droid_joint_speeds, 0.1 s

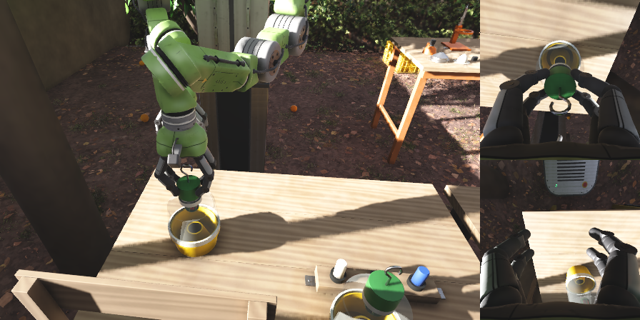R joints -24 -57 78 94 115 154 49, 305 -99 1000, 0 0 -100, 0 100 0, 91, tips 18 -54 147, 18 53 147, -18 54 147, -18 -54 147. L joints -25 17 54 39 124 143 -117, 552 -21 1031, 0 0 -100, 7 -100 0, 30, tips 19 23 146, 18 -23 146, -18 -24 146, -18 24 146. Torso joints 804. Base. Camera 1006 135 1447, -80 -8 -60, -10 100 -1

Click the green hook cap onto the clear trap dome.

[0.00, 0.00, 0.00, 0.00, 0.00, 0.00, 0.00, 0.27, 0.000, 0.000, 0.000, 0.000, 0.000, 0.000, 0.000, 0.000, 0.000, 0.000, 0.000, 0.000, 0.01, 0.01, -0.03, 0.00, 0.02, -0.03, 0.01, 0.88, 0.000, 0.000, 0.000, 0.000, 0.000, 0.000, 0.000, 0.000, 0.000, 0.000, 0.000, 0.000, 0.000, 0.000, 0.000, 0.00]
